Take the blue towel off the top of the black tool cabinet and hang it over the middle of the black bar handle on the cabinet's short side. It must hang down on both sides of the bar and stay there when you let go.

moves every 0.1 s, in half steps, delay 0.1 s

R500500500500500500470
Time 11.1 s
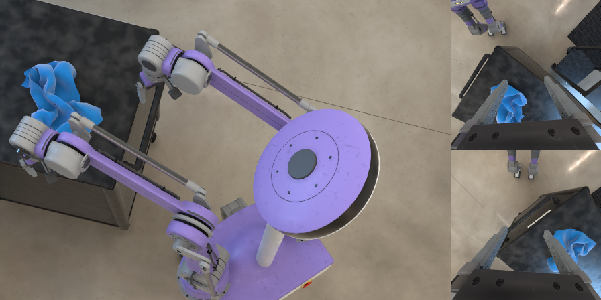C573 R496888400500600500416500446080e585840352 L429883345500600500416500446080e519837300

R491504499501496502500
R480510498503492503500
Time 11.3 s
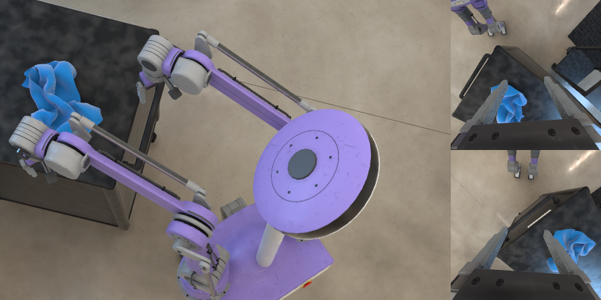C573 R495888400499600500416500446064e585840352 L429883345500600500416500446080e519837300

R463516496504484505500
R447524492505476509500
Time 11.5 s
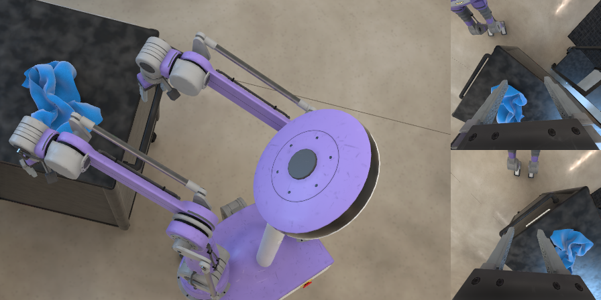C573 R493889400498600501418499443050e585840352 L429883345500600500416500446080e519837300

R436530492508472512500
R431532489508470512500
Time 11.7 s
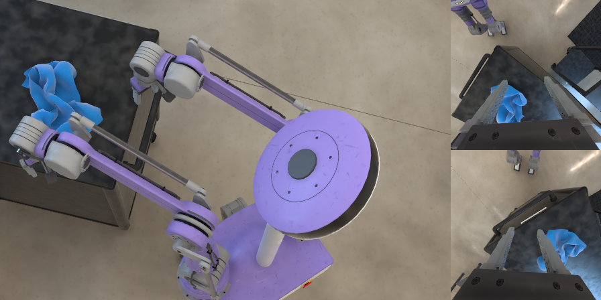C573 R485893399493600504426498433050e582841352 L429883345500600500416500446080e519837300

R429534490508468512500
R430538492508468512500
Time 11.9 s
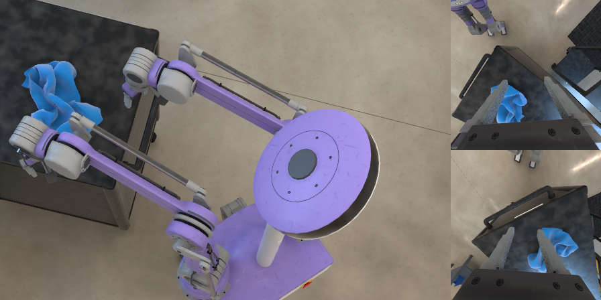C573 R477897398489599506434497425050e579842353 L429883345500600500416500446080e519837300

R434542491509468514500
R435544490509468514500
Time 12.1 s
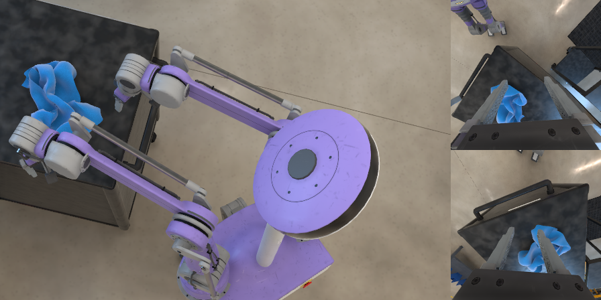C573 R472900397485599507441497419050e577843353 L429883345500600500416500446080e519837300

R440546491508468512500
R441548492508468512500
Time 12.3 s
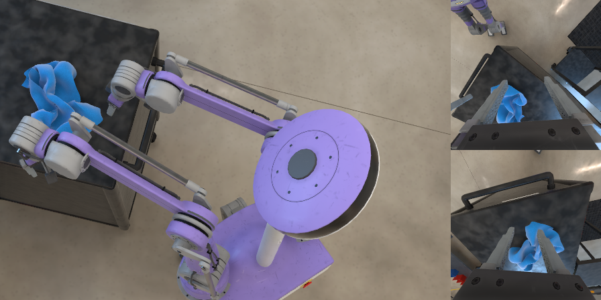C573 R463906396478597508454497411050e574844353 L429883345500600500416500446080e519837300

R445550493508468512500
R451548491508470512500
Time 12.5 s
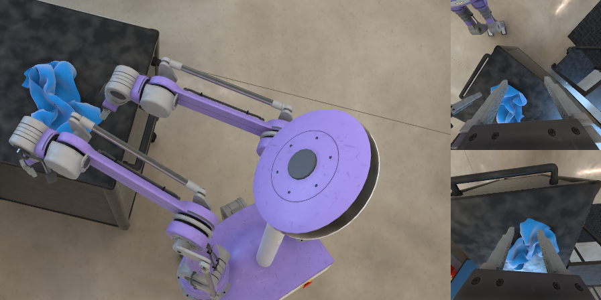C573 R457911395473596508465498406050e572845354 L429883345500600500416500446080e519837300

R461540492508478510500
R473530494504484507500
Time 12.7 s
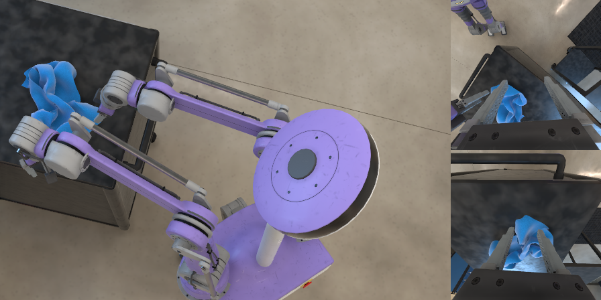C573 R453916394469595508474500404050e570846354 L429883345500600500416500446080e519837300

R485518499501490504500
hold
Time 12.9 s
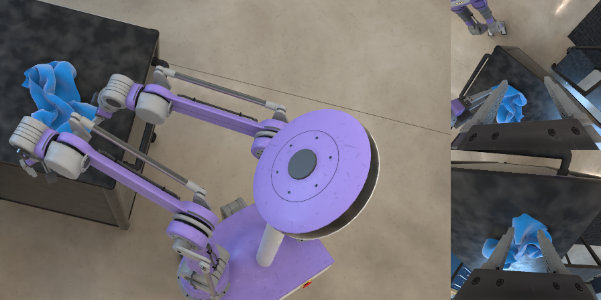C573 R451918394467594508477500403050e570847354 L429883345500600500416500446080e519837300

R500500500
hold
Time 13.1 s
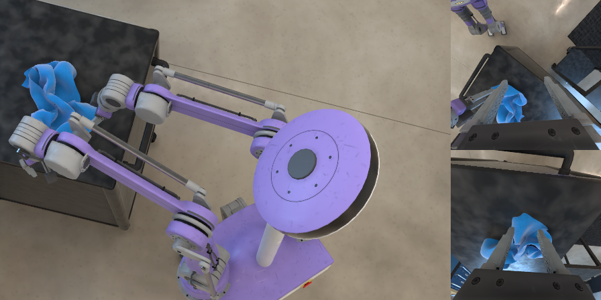C573 R451918394467594507478500402050e569847354 L429883345500600500416500446080e519837300

hold
R497512503
R491528509
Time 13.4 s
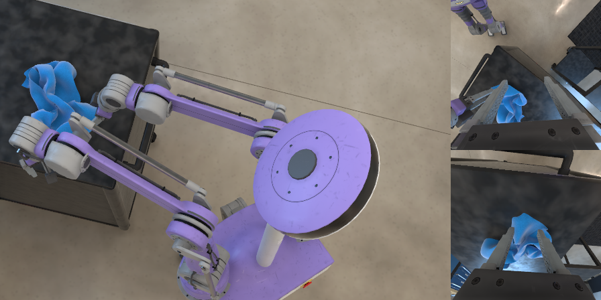C573 R451919394467594507478500402050e569847355 L429883345500600500416500446080e519837300

R487540513
R485544511
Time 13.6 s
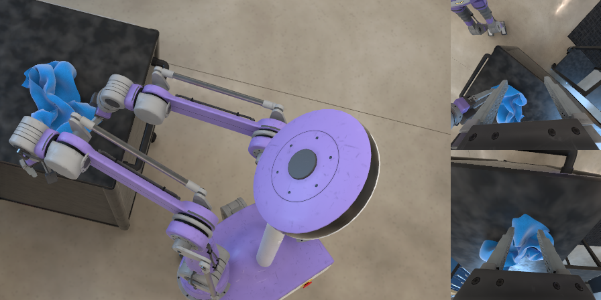C573 R449923395467594507478500402050e567848356 L429883345500600500416500446080e519837300

R490540508
R496532506
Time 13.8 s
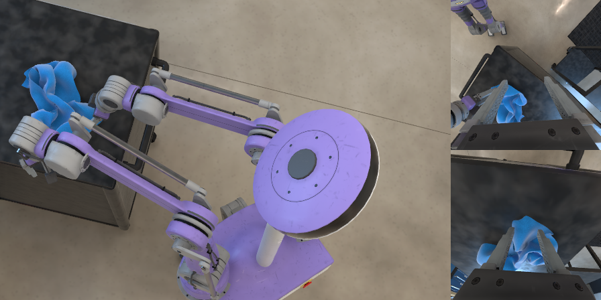C573 R448927396467594507478500402050e566849356 L429883345500600500416500446080e519837300

R499518503
hold
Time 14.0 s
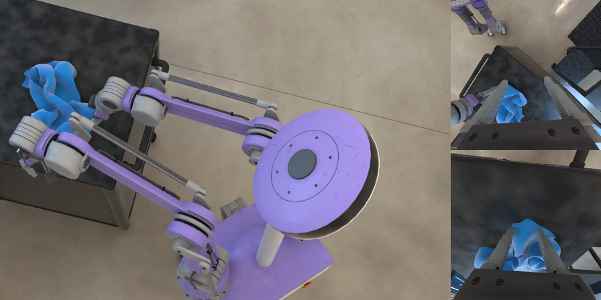C573 R448930396467594507478500402050e564850357 L429883345500600500416500446080e519837300

hold
R500500500
R500502500
R500506500
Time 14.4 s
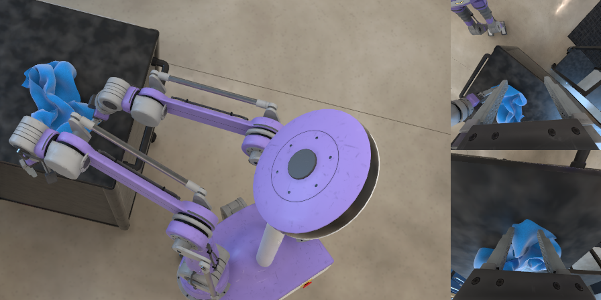C573 R448930396467594507478500402050e564850357 L429883345500600500416500446080e519837300

R500508500
R500508500
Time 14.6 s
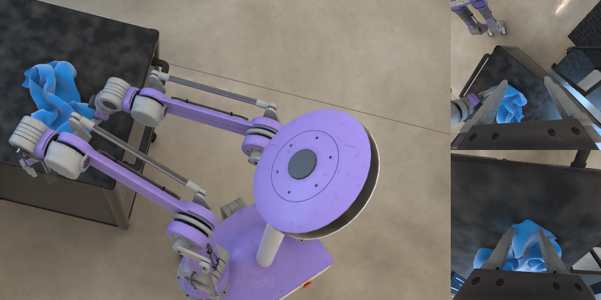C573 R448931396467594507478500402050e564850357 L429883345500600500416500446080e519837300

R500508500
R500508500
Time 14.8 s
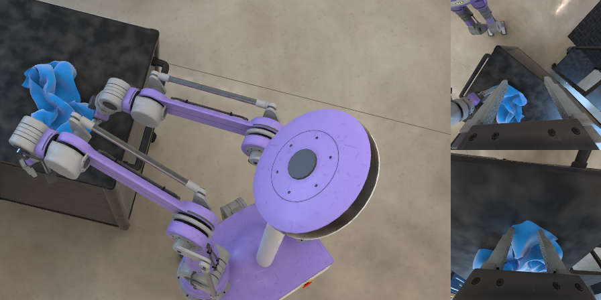C573 R448931396467594507478500402050e564850357 L429883345500600500416500446080e519837300

hold
hold
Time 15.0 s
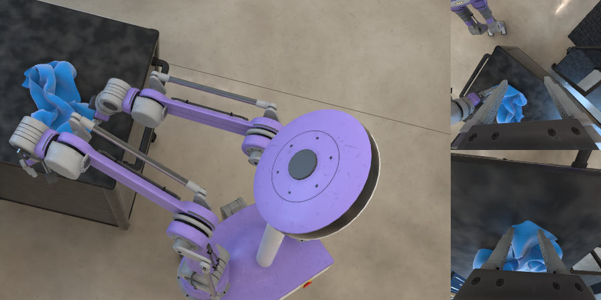C573 R448931396466594508478500402050e564850357 L429883345500600500416500446080e519837300

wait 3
R500508500500500500490
R500508500500500500490
R500508500499500498490
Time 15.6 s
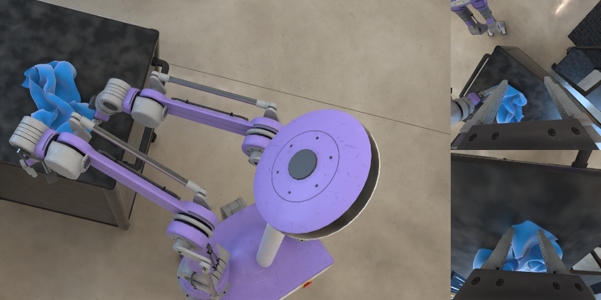C573 R448931396466594508478500402041e565850357 L429883345500600500416500446080e519837300

R498508501499500498490
R498508501500500500490
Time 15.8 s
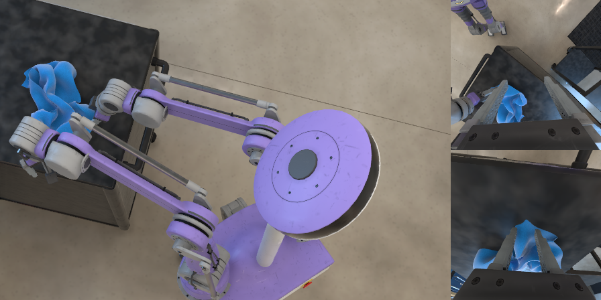C573 R448931396467594508478500402032e564850357 L429883345500600500416500446080e519837300

R498508501500500500490
R498508501499500498490
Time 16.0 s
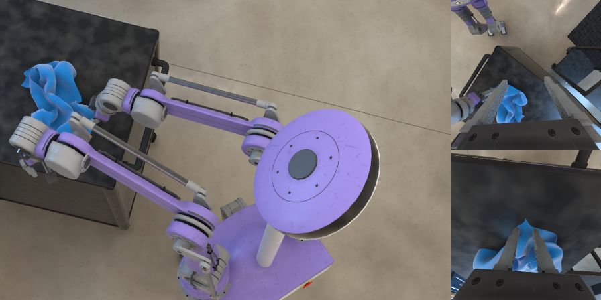C573 R448931396466594508478500402028e564850357 L429883345500600500416500446080e519837300

R499508503499500498490
R498508501500500500491
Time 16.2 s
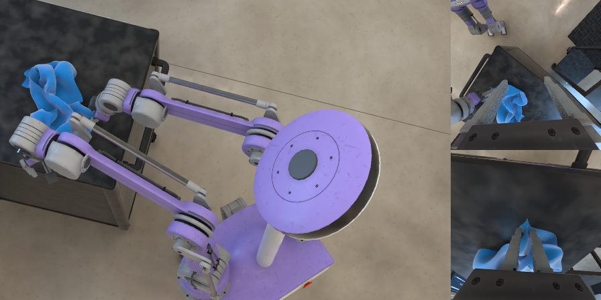C573 R448931396467594508478500402012e564850357 L429883345500600500416500446080e519837300

R500508500500500500494
R500508500498500501495
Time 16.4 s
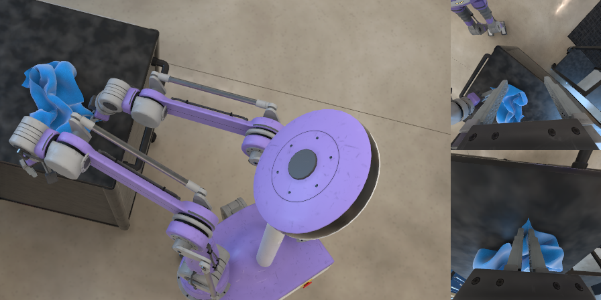C573 R448931396467594508478501402005e564850357 L429883345500600500416500446080e519837300

hold
hold
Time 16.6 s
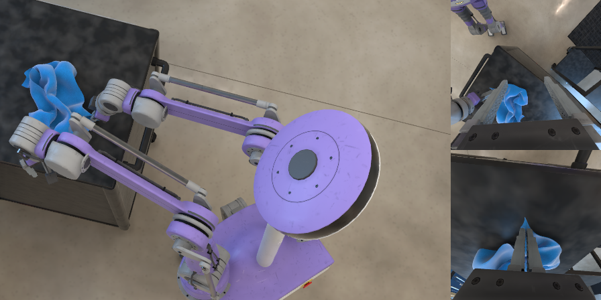C573 R448931396466594507478500402003e565850357 L429883345500600500416500446080e519837300

hold
hold
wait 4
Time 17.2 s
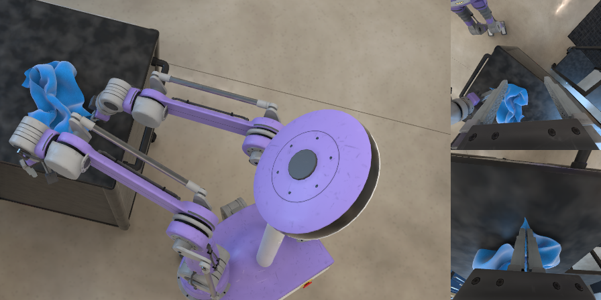C573 R448931396466594507478500402003e565850357 L429883345500600500416500446080e519837300

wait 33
R503486503501500502500
R508466504501500504500
R516436503503500508500
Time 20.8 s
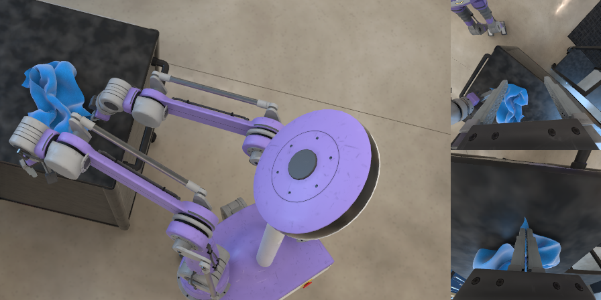C573 R449929397465593508478500402003e566849356 L429883345500600500416500446080e519837300

R522414501504500511500
R526400502504500513500
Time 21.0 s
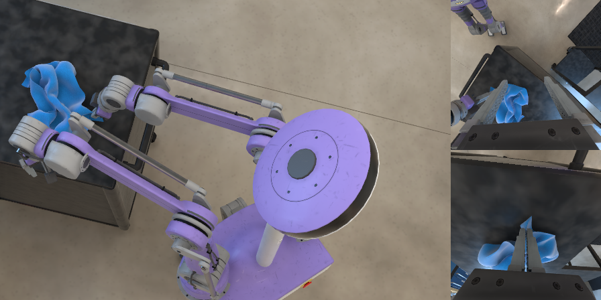C573 R450921397462592508478500402003e571846355 L428883345500600500416500446080e519837300

R528394503503500514500
R534394506503500514500
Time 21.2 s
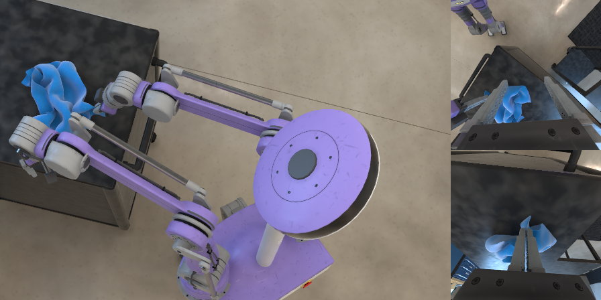C573 R453910397458590510478500402003e577843353 L429883345500600500416500446080e519837300

R535396505503500516500
R540398506505500515500
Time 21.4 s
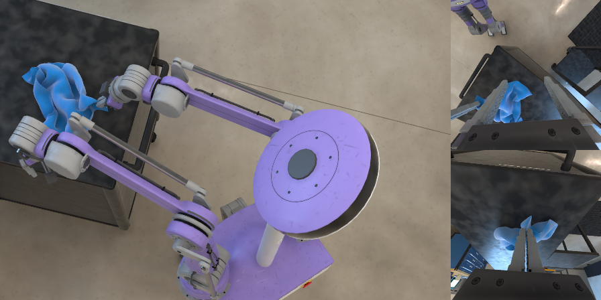C573 R456902398455589510478500402003e580841352 L429883345500600500416500446080e519837300

R544398506505500515500
R548400505503500516500
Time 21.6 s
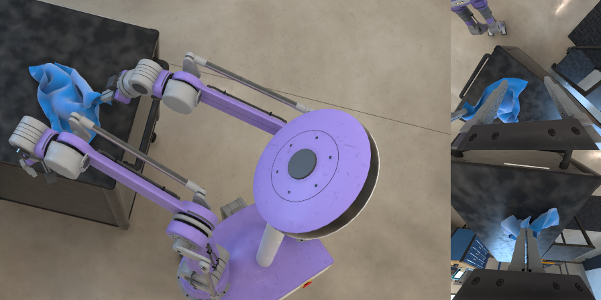C573 R461888398449585512478501402003e590838349 L429883345500600500416500446080e519837300

R551402506503500514500
R555404507503500514500
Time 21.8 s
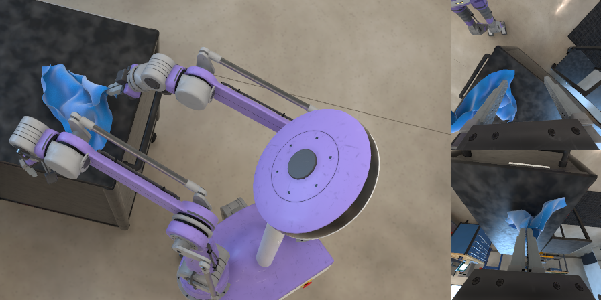C573 R465880399445583513478500402003e593838347 L429883345500600500416500446080e519837300

R558406508503500516500
R562410509505500515500
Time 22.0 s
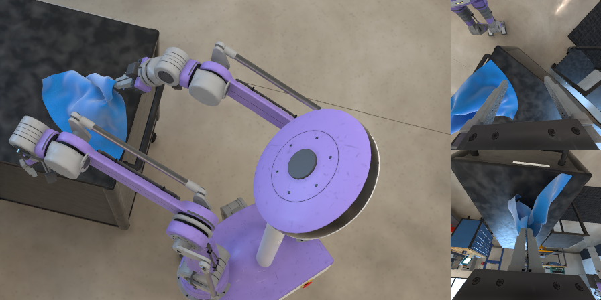C573 R473867400440579513478500402003e601836344 L429883345500600500416500446080e519837300

R566412508505500515500
R568414509503500516500
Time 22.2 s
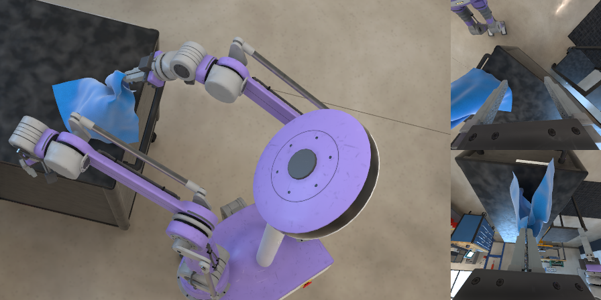C573 R479857401436575515478501402003e606836341 L429883345500600500416500446080e519837300

R570418508503500514500
R570424508504500513500
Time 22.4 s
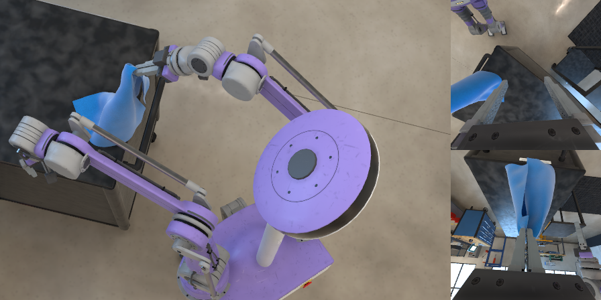C573 R487848402432571515478500402003e610835338 L429883345500600500416500446080e519837300

R564434508504500513500
R551450506501500510500
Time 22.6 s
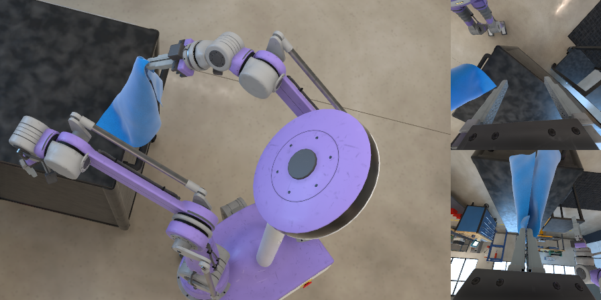C573 R492842402429569516478501402003e611835336 L429883345500600500416500446080e519837300

R535466505500500506500
R518484503
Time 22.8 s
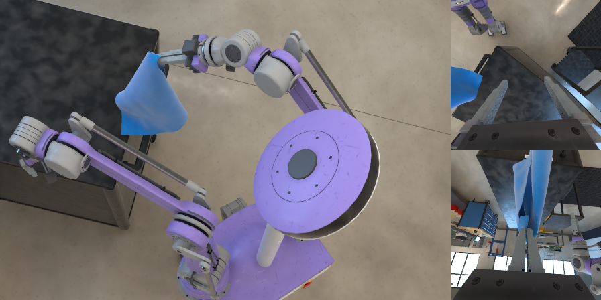C573 R499835403426565517478500402003e613836333 L429883345500600500416500446080e519837300

hold
hold
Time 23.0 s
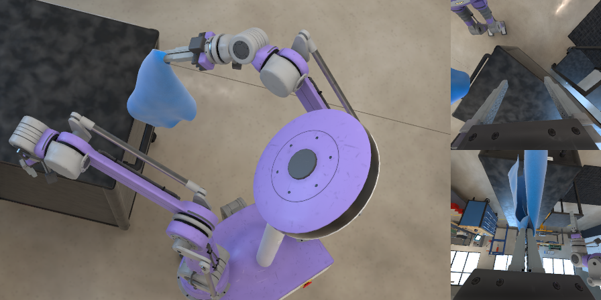C573 R501834403426565517478500402003e613836333 L429883345500600500416500446080e519837300

hold
hold
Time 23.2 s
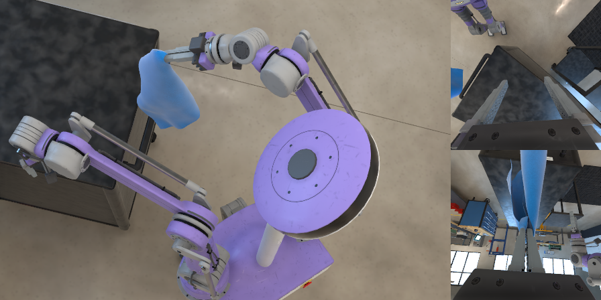C573 R501834403426565517478500402003e614836333 L429883345500600500416500446080e519837300

hold
hold
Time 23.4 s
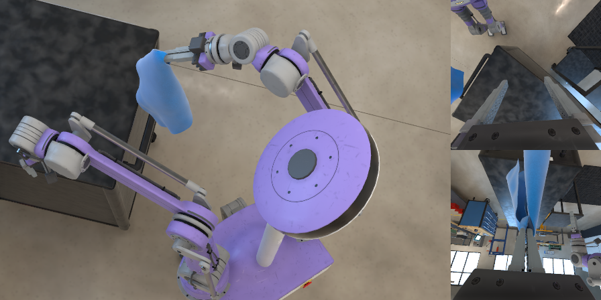C573 R501834403426565517478500402003e614836333 L429883345500600500416500446080e519837300

hold
hold
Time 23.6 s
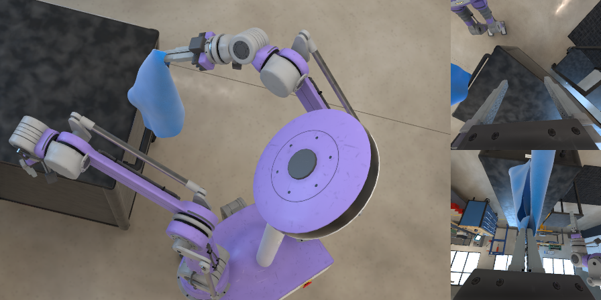C573 R501834403426565517478500402003e613836333 L429883345500600500416500446080e519837300

hold
hold
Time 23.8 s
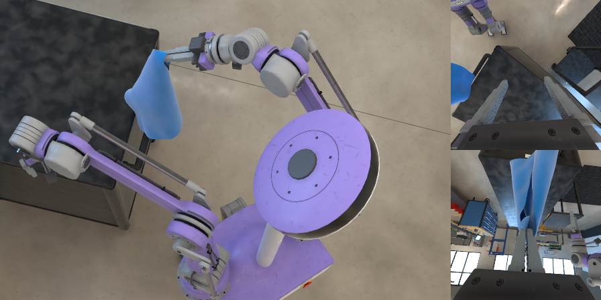C573 R501834403426565517478500402003e613836333 L429883345500600500416500446080e519837300

hold
hold
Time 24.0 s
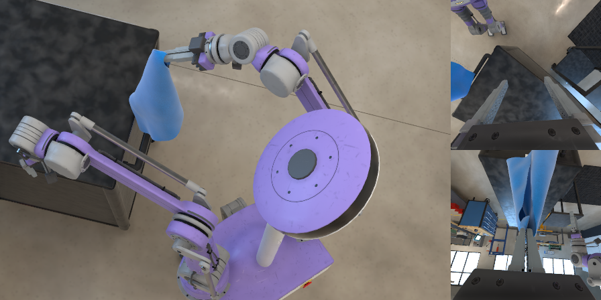C573 R501834403426565517478500402003e613836333 L429883345500600500416500446080e519837300

hold
hold
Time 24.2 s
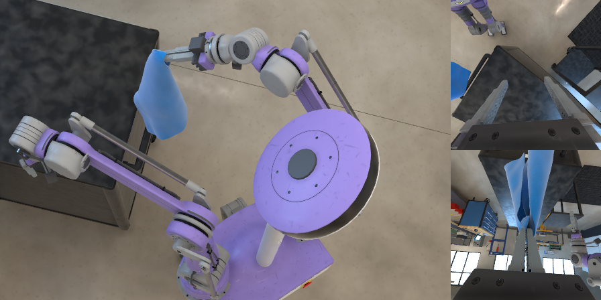C573 R501834403426565517478500402003e613836333 L429883345500600500416500446080e519837300

hold
hold
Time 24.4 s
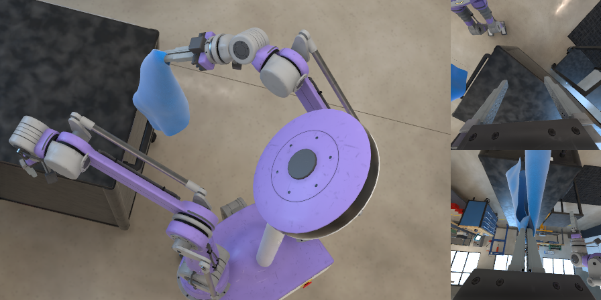C573 R501834403426565517478500402003e613836333 L429883345500600500416500446080e519837300

hold
hold
